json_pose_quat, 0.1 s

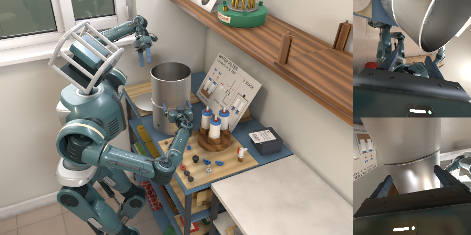R 366 241 203, -28 96 0, -96 -28 1, 110. L 203 387 350, 18 -60 -78, 54 -60 59, 71. Base. Camera 451 -1111 1108, -5 81 -59, 100 6 0
{"right": {"position": [0.366, 0.241, 0.203], "rotation": [0.424, -0.562, 0.426, 0.568], "gripper": 0.110}, "left": {"position": [0.203, 0.387, 0.350], "rotation": [0.333, 0.895, 0.297, -0.012], "gripper": 0.071}, "base": [0.000, 0.000, 0.000]}

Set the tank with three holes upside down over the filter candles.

{"left": {"position": [0.202, 0.431, 0.318], "rotation": [0.419, 0.811, 0.403, -0.074], "gripper": 0.081}}
